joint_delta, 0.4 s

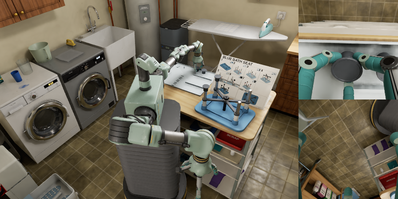R joints 3 134 -6 110 -75 89 74, 334 -455 1112, 0 0 -100, 0 100 0, 142, tips 0 -82 147, 71 41 147, -71 41 147. L joints 92 77 -117 27 -95 90 -73, 310 815 866, 3 6 -100, 100 9 4, 24, tips 0 17 144, 16 -11 145, -20 -11 145. Torso joints 329. Base. Camera 300 -960 1952, -20 75 -63, 98 19 -9

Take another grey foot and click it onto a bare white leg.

R501500499500500500500500 L617520479547392563509513t500464472i457528453m547525452 B500500500
